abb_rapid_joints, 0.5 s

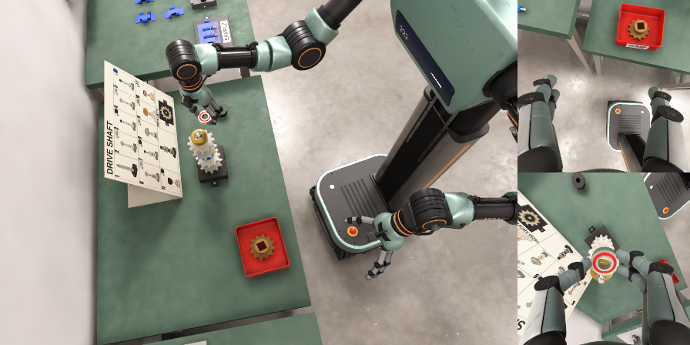R joints 40 -3 71 -2 -111 -136, 605 -215 272, 0 0 -100, -73 68 0, 34, tips 0 -26 146, 12 25 147, -12 26 147. L joints -39 24 138 9 -67 109, 330 280 203, 50 0 -87, 0 -100 0, 126, tips 0 75 145, 12 -74 147, -12 -74 147. Torso joints 858. Base. Camera 578 391 1155, -7 -39 -92, -94 32 -7
T_ROB_R: MoveAbsJ [39.9,-2.8,71.5,-2.0,-111.3,-136.0], vmax, fine, tool0;
T_ROB_R: g_MoveTo 34.1;
T_ROB_R: Set_thumb [0.0,-25.9,145.6];
T_ROB_R: Set_index [11.5,24.7,146.5];
T_ROB_R: Set_middle [-11.5,25.9,146.9];
T_ROB_L: MoveAbsJ [-39.4,23.8,138.3,8.9,-67.5,108.9], vmax, fine, tool0;
T_ROB_L: g_MoveTo 126.1;
T_ROB_L: Set_thumb [0.0,75.1,145.4];
T_ROB_L: Set_index [11.5,-74.1,146.5];
T_ROB_L: Set_middle [-11.5,-74.1,146.5];
Set_torso [857.6];
Set_base [0.0,0.0,0.0];

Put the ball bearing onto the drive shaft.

T_ROB_R: MoveAbsJ [48.6,-5.7,57.0,-3.5,-105.6,-134.2], vmax, fine, tool0;
T_ROB_R: g_MoveTo 19.3;
T_ROB_R: Set_thumb [0.0,-16.1,143.0];
T_ROB_R: Set_index [11.5,17.8,144.6];
T_ROB_R: Set_middle [-11.5,17.1,144.9];
T_ROB_L: MoveAbsJ [-39.6,23.8,138.4,8.8,-67.4,109.0], vmax, fine, tool0;
